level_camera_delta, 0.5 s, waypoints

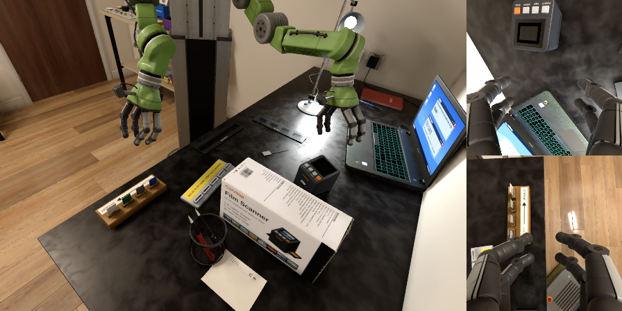R -241 423 538, -26 90 -35, -79 1 61, 34, tips 18 -25 146, 18 25 147, -18 25 146, -18 -25 146. L 365 409 597, 19 94 -28, -42 34 84, 100, tips 18 58 146, 18 -58 147, -18 -58 147, -18 58 147. Base. Camera 1303, 5 66 75, 100 -8 0

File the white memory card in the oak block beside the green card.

done
